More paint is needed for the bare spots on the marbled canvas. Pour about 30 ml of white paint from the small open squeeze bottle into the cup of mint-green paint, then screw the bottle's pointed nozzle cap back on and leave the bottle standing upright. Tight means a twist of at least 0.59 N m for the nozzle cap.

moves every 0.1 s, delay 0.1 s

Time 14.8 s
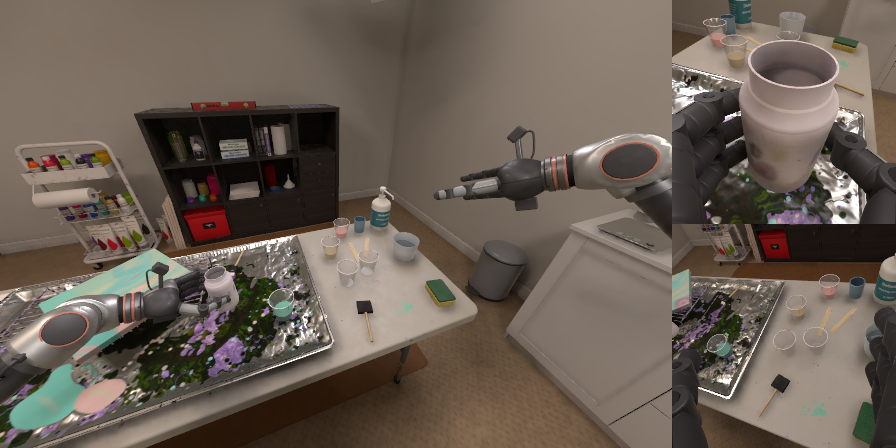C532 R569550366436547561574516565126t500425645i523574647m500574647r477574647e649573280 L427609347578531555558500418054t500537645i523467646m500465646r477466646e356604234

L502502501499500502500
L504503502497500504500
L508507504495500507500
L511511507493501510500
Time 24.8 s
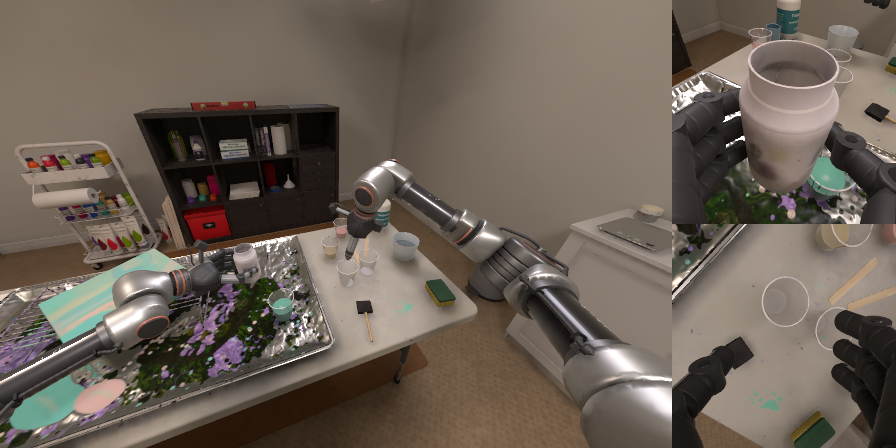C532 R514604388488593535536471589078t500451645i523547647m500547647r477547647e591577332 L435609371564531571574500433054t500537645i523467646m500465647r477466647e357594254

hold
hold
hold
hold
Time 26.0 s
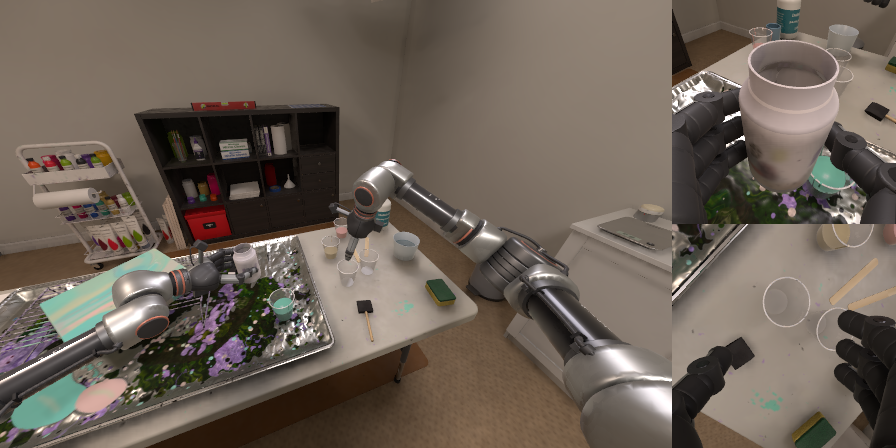C532 R514604388488593536536471589080t500450645i523548647m500548647r477548647e590577331 L435609371564531571574501433054t500537645i523467646m500465647r477466647e355594254

B496523502
B496528502
B496533502
B495538503
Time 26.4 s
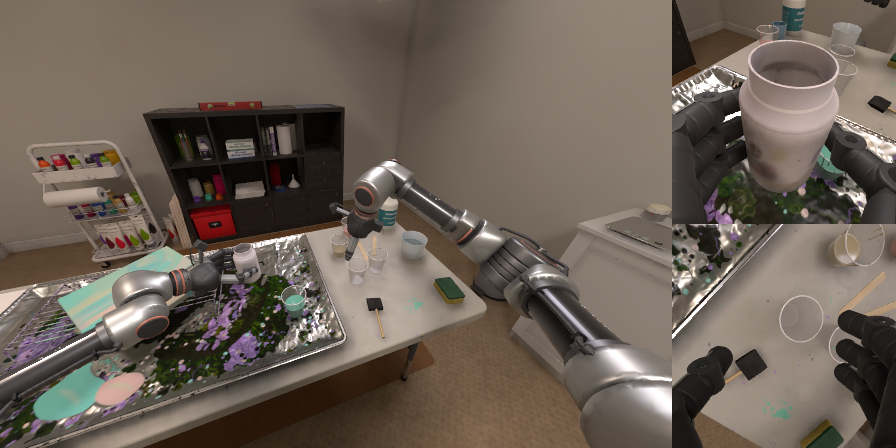C532 R514604388488593535536471589080t500450645i523548647m500548647r477548647e589577331 L435609371564531571574501433054t500537645i523467646m500465647r477466647e354594254

B494542504
B493546504
B493551503
B493555504
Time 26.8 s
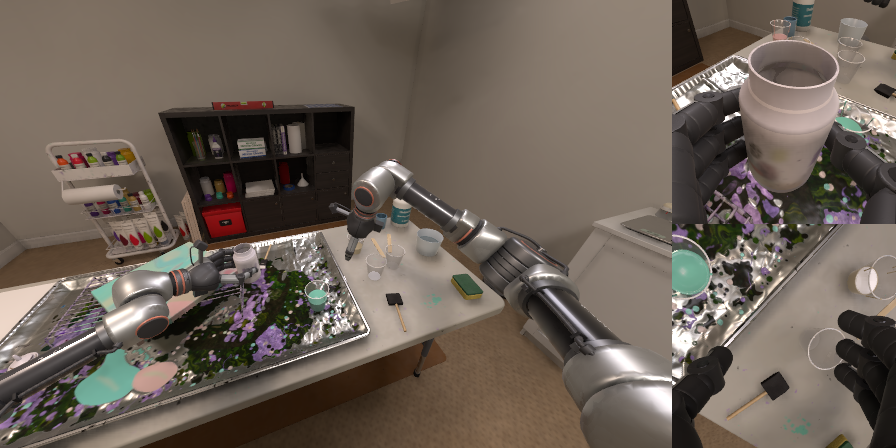C532 R514604388488593535536471589080t500450645i523548647m500548647r477548647e588577331 L435609371564531571574500433054t500537645i523467646m500465647r477466647e353594253

B493558504
B493561505
B492564505
B492567505
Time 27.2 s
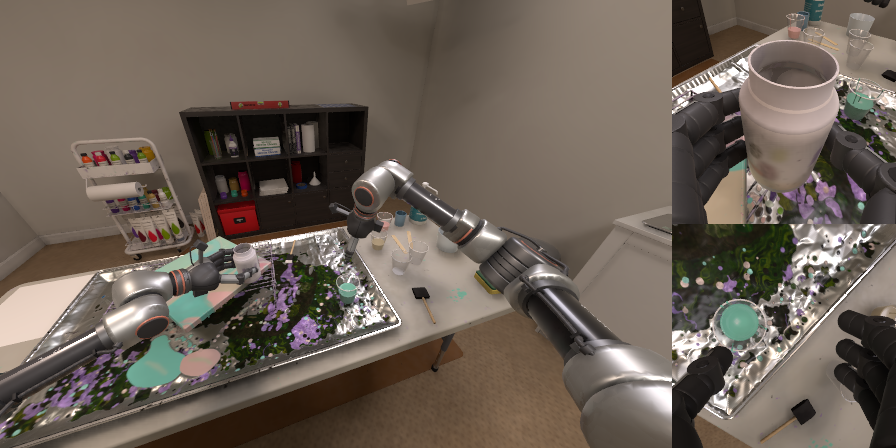C532 R514604388488593535536471589080t500450645i523548647m500548647r477548647e587577330 L435609370564531571574500433054t500537645i523467646m500465647r477466647e353594253

B492569505
B492571505
B493572506
B493572506
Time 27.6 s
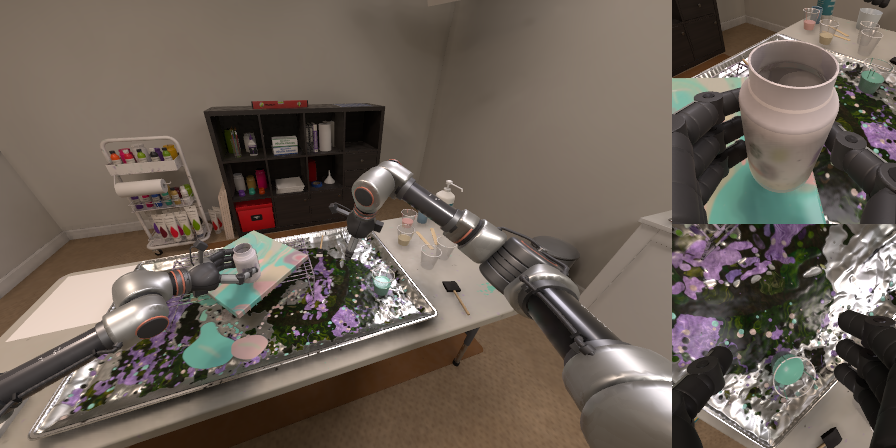C532 R514604388488593535536471589080t500450645i523548647m500548647r477548647e587577331 L435609371564531571574500433054t500537645i523467646m500465647r477466647e352594253

B492573506
B493573505
B494573505
B494572505
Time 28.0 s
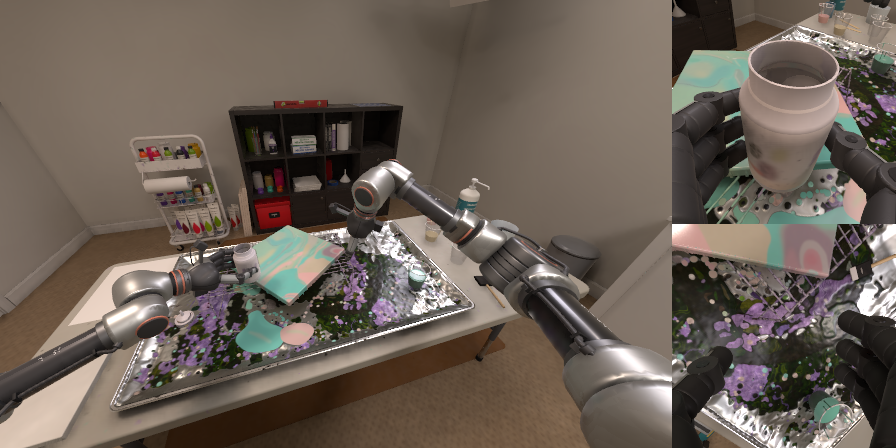C532 R514603389488593536536471589080t500450645i523548647m500548647r477548647e587577331 L435609371564531571574500433054t500537645i523467646m500465647r477466647e353594253

B494570506
B495568506
B496566505
B496564504
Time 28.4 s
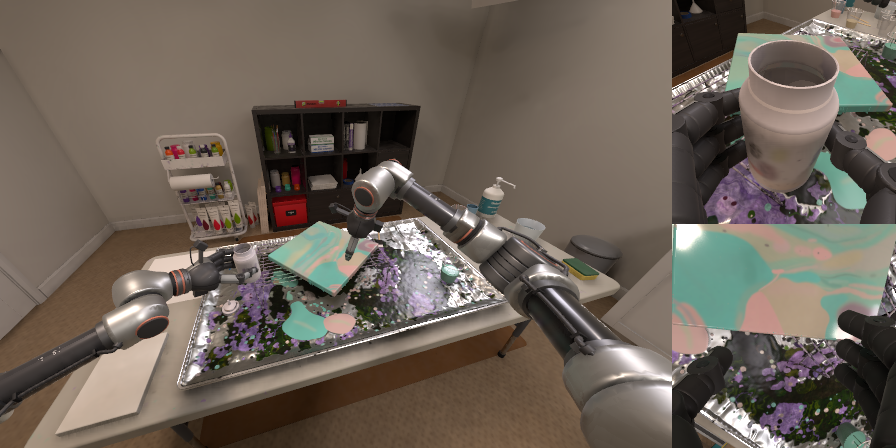C532 R514603389488593536536471589080t500450645i523548647m500548647r477548647e587577331 L435609371564531571574500433054t500537645i523467646m500465647r477466647e353594253

B496561504
B496558505
B497555505
B497551504
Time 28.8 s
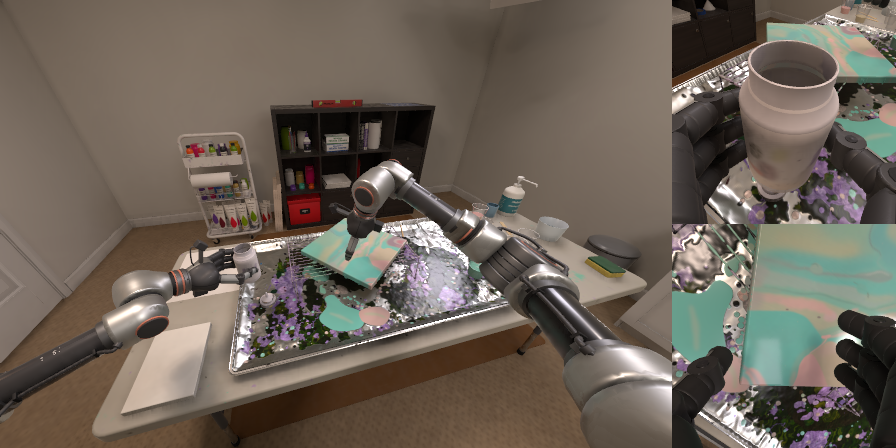C532 R515603388488593536536471589080t500450645i523548647m500548647r477548647e588577331 L435609371564531571574500433054t500537645i523467646m500465647r477466647e354594254

B497546503
B499541503
B499536503
B498532502
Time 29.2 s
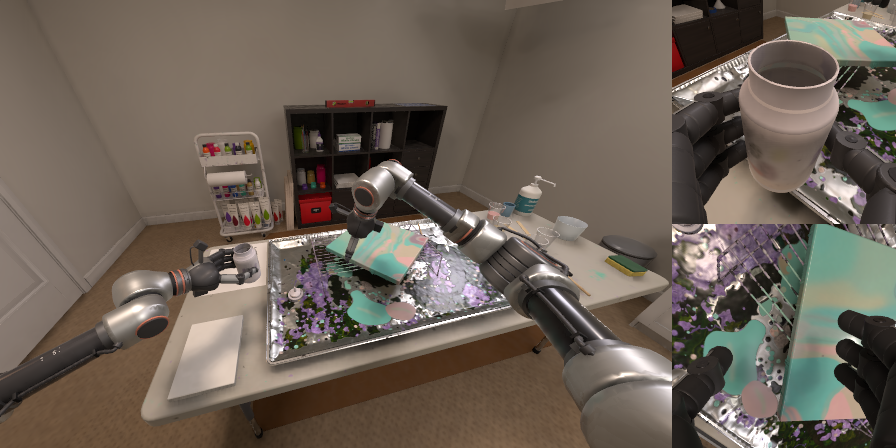C532 R515603388488593536536471589080t500450645i523548647m500548647r477548647e589577331 L435609371564531571574500433054t500537645i523467646m500465647r477466647e355594254

B499527502
B499522502
B499516501
B500510500
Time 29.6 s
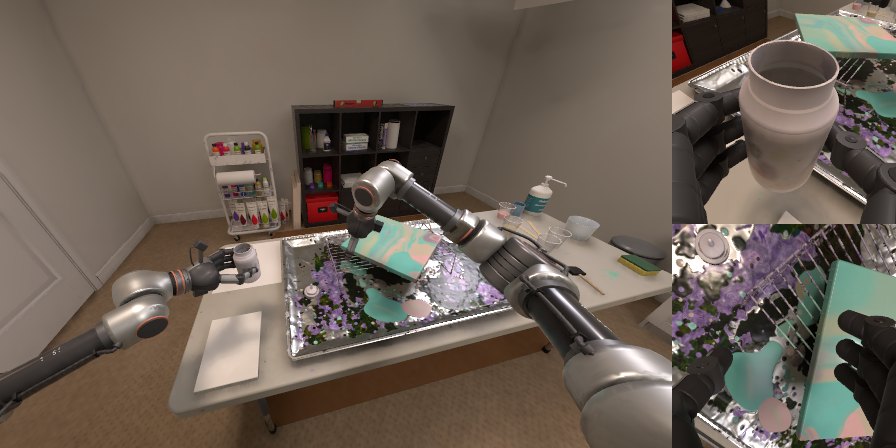C532 R515604388488593536536471589080t500450645i523548647m500548647r477548647e591577331 L435609371564531571574500433054t500537645i523467646m500465647r477466647e356594254

B500505500
hold
hold
hold
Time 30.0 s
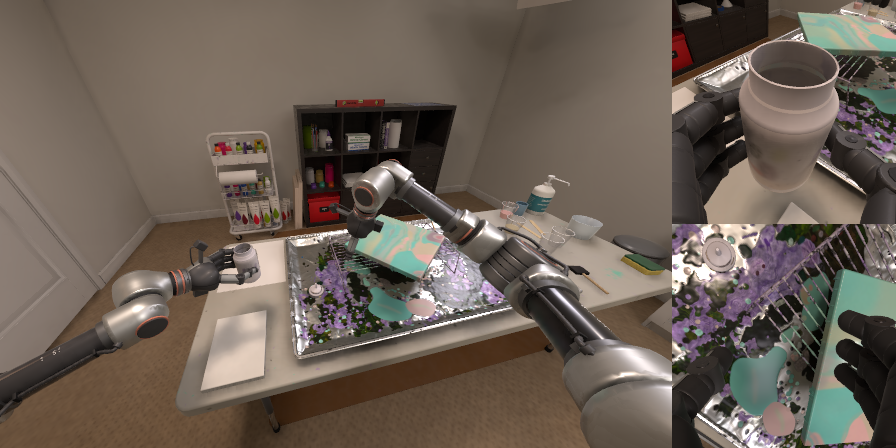C532 R515604388488593536536471589080t500450645i523548647m500548647r477548647e591577332 L435609371564531571574500433054t500537645i523467646m500465647r477466647e357594254

hold
hold
hold
hold
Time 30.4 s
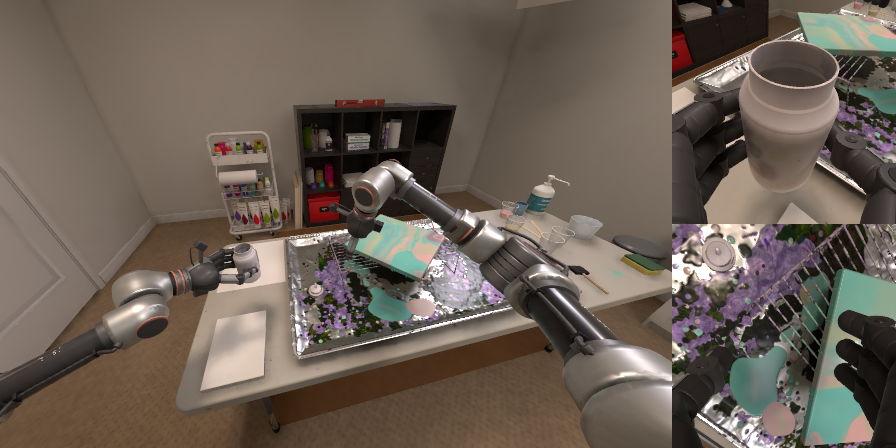C532 R515604388488593535536471589080t500450645i523548647m500548647r477548647e591577332 L435609371564531571574500433054t500537645i523467646m500465647r477466647e357594254

hold
hold
hold
hold
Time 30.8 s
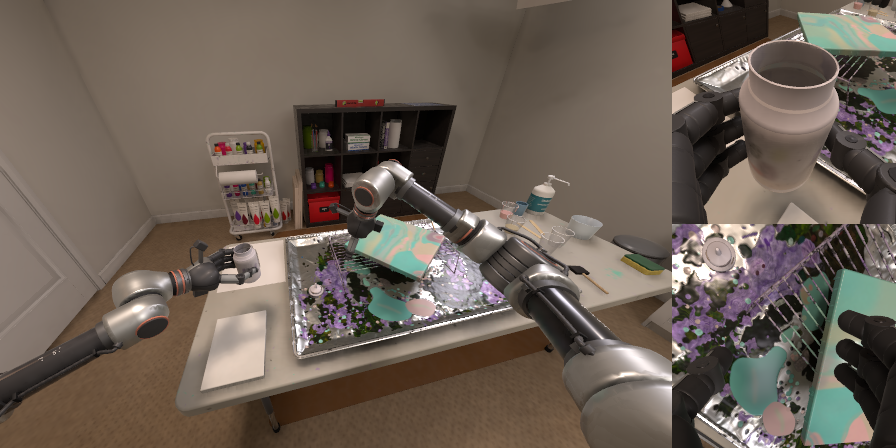C532 R515604388488593535536471589080t500450645i523548647m500548647r477548647e591577332 L435609371564531571574500433054t500537645i523467646m500465647r477466647e357594254

hold
hold
hold
R495502500499500499500 L500502500t500474493i500513497m500514497r500513497
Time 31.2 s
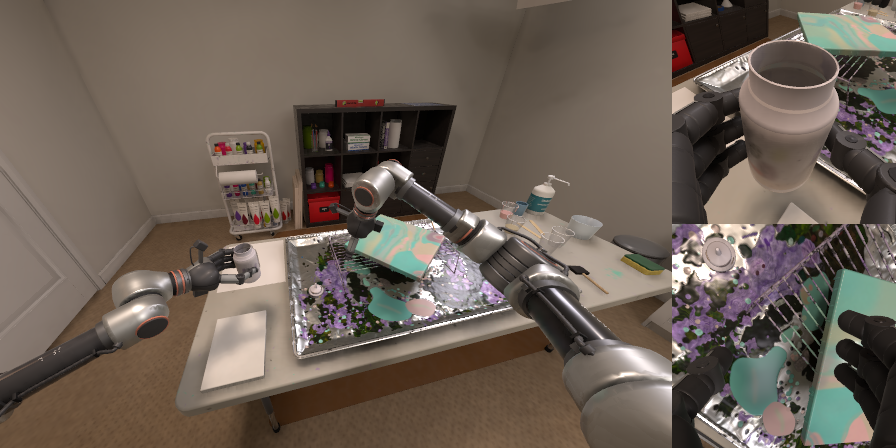C532 R514604388488593535536471589080t500450645i523548647m500548647r477548647e591577332 L435609371564531571574500433054t500537645i523467646m500465647r477466647e357594254

R489505501496500499500 L501504501t500473492i500514497m500515497r500514497
R479509502493499498500 L502508501
R470514502490499496500 L502512502500501500500
R460519502488499495500 L503516503
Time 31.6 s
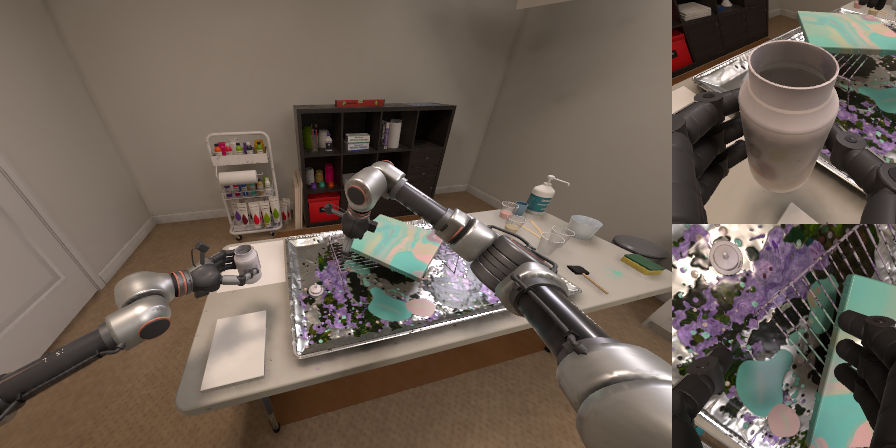C532 R508607389490596528535477591080t500450645i523548647m500548647r477548647e580576335 L436612371564531570574500433054t500537644i523467646m500465646r477466646e357595255

R454523503486499495500t500502500 L504520503500501500500
R455527503486499495500t500501500i500499500m500499500r500499500 L504522503
R460531503488499496500t500502500i500498500m500498500r500498500 L504522503500501500500
R471536502492499497500t500504500 L505522503
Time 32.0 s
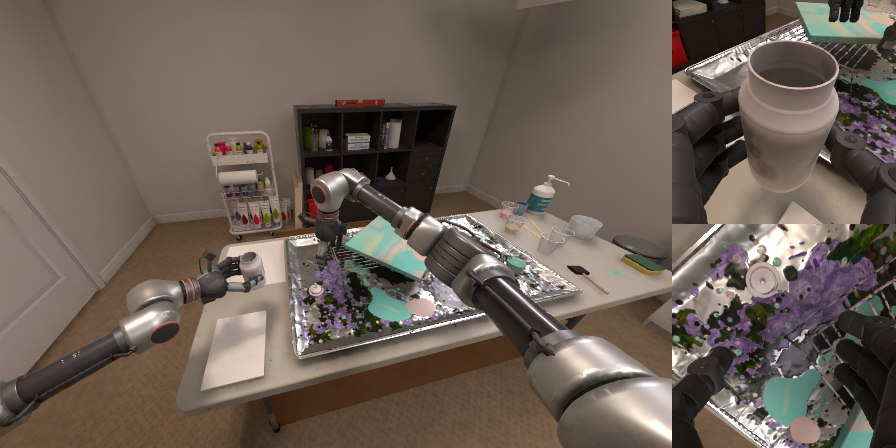C532 R489618390498600507532494595079t500451645i523548647m500548647r477548647e553574336 L438621372565531570573500432053t500537644i523467646m500465646r477466646e360598256

R483540501495500498500t500501500i500498500m500498500r500498500 L505520503500501500500
R493538500t500502500 L504518502
R498531500t500506500i500496500m500496500r500496500 L503513502500501500500
R500522500t500500499i500499500m500499500r500499500 L502510501
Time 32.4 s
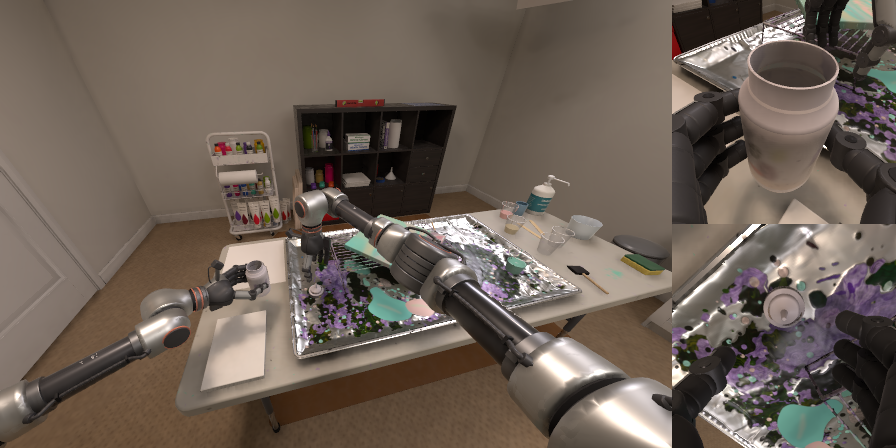C532 R483634390500600499532500595075t500453645i523546647m500546647r477546647e544578333 L440629373566531569572500431053t500537644i523467646m500465646r477466646e362600258

R501513500t500503500i500497500m500497500r500497500 L501505501
R500505500t500498500i500501500m500501500r500501500
Rt500498500 L500501500
R500500500
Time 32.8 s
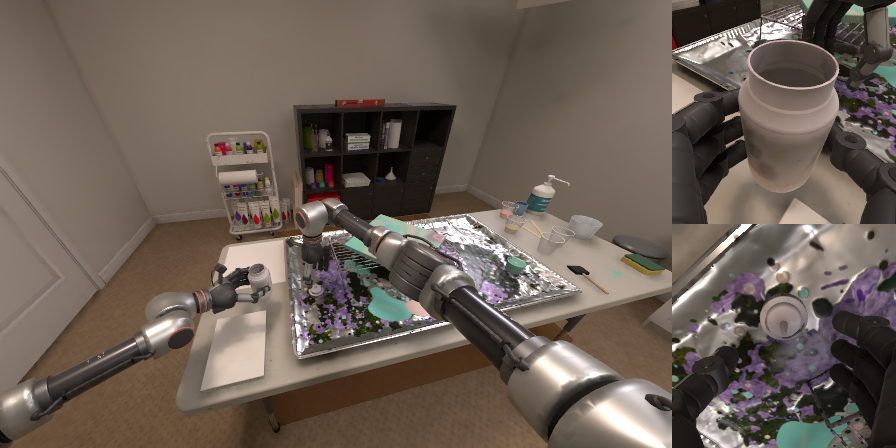C532 R483639390500600500532500595071t500455645i523544647m500544647r477544647e543580333 L440631374566531568572500430053t500537644i523467646m500465646r477466646e362600259

hold
hold
hold
hold
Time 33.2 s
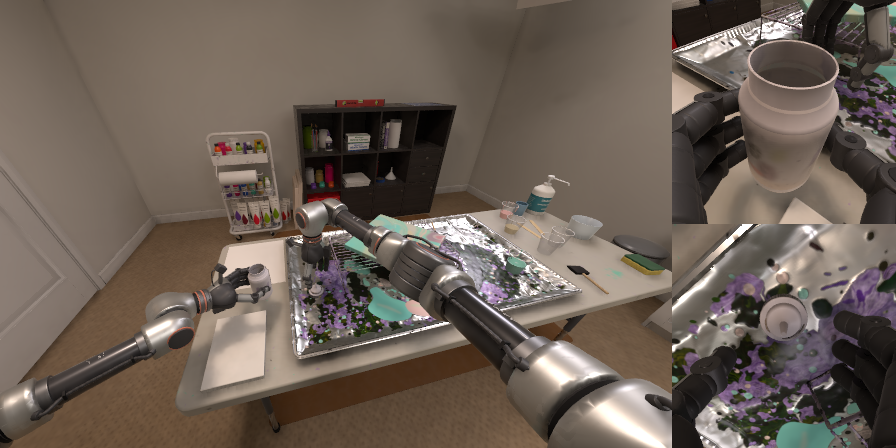C532 R483639390500600500532500595074t500453645i523545647m500545647r477545647e544580333 L440632374566531568572500430053t500537644i523467646m500465646r477466646e362600259

hold
hold
R500504501t500501500
R500509501
